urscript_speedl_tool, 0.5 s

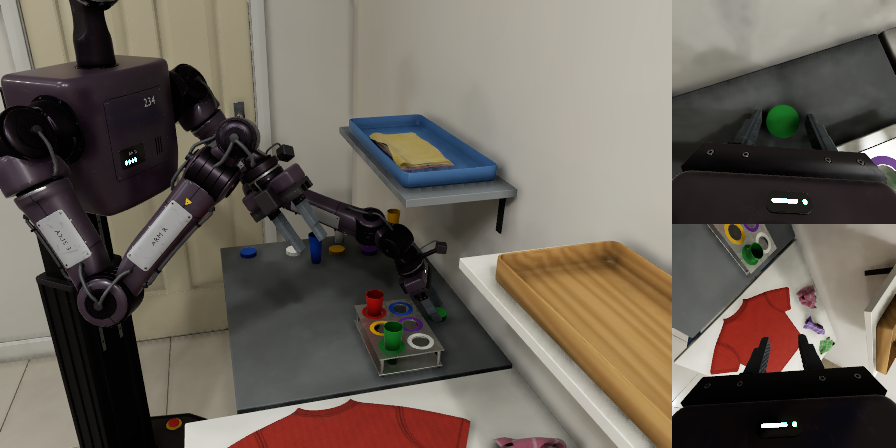R -49 430 871, 55 81 -21, 76 -59 -28, 40. L 245 775 1173, 51 86 -9, -19 0 -98, 63. Base. Camera 797, 0 42 91, 100 1 0

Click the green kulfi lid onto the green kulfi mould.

speedl(in_tool([0.000, 0.000, 0.000, 0.00, 0.00, 0.00]), a=5) # right
rq_move(161) # right
speedl(in_tool([-0.003, 0.001, 0.007, 0.00, 0.00, 0.00]), a=5) # left
rq_move(124) # left
set_base([0.000, 0.000, 0.000])
